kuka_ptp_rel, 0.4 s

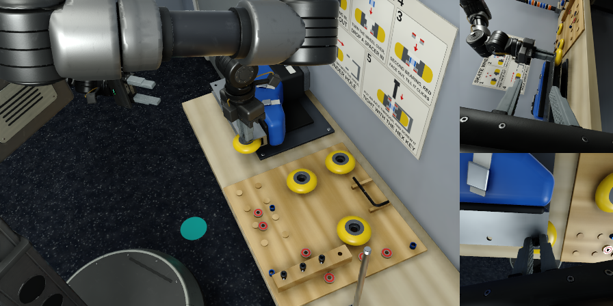R joints 70 44 -106 104 -64 -21 -11, 427 -306 829, 0 0 -100, -37 -93 0, 12. L joints 47 25 -117 83 33 25 -37, 410 -40 882, 13 -99 0, 0 0 -100, 46. Torso joints 840. Camera -185 -747 1605, 52 43 -74, 51 -85 -13

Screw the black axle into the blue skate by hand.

R: PTP_REL {A1 -3.42, A2 0.62, A3 5.43, A4 -0.44, A5 -2.99, A6 -1.51, A7 49.99}
R: GRIP(6.8)
L: PTP_REL {A1 -0.08, A2 -0.09, A3 0.02, A4 -0.21, A5 0.02, A6 0.08, A7 0.03}
